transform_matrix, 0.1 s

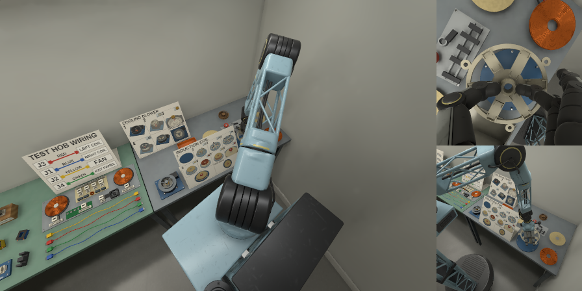R 449 -561 118, 3 -29 -96, -96 -27 5, 26, tips 0 -27 158, 30 101 173, 0 22 161, -30 103 173. Base. Camera -5 156 1132, 43 -38 -82, -66 -75 0
matrix: 0.273 -0.962 0.031 0.449 -0.917 -0.270 -0.293 -0.561 0.290 0.051 -0.956 0.118; gripper: 0.026; thumb: 0.000 -0.027 0.158; index: 0.030 0.101 0.173; middle: 0.000 0.022 0.161; ring: -0.030 0.103 0.173
base: 0.000 0.000 0.000

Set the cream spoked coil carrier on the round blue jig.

matrix: 0.230 -0.973 0.015 0.429 -0.928 -0.224 -0.298 -0.553 0.293 0.055 -0.954 0.113; gripper: 0.011; thumb: 0.000 -0.024 0.156; middle: 0.000 0.016 0.158; ring: -0.030 0.102 0.173
